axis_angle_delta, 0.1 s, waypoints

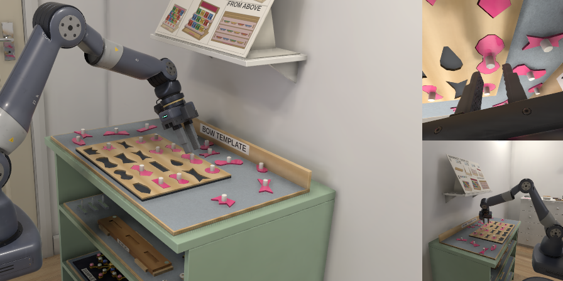R 613 -40 55, 18 -47 -87, 94 34 1, 30. Base. Camera -185 -1150 568, 58 74 -34, 80 -60 5

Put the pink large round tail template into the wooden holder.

position: 4.8 -3.6 0.0; rotation: -0.01 0.03 1.00 6.1
base: 0.1 0.1 0.0
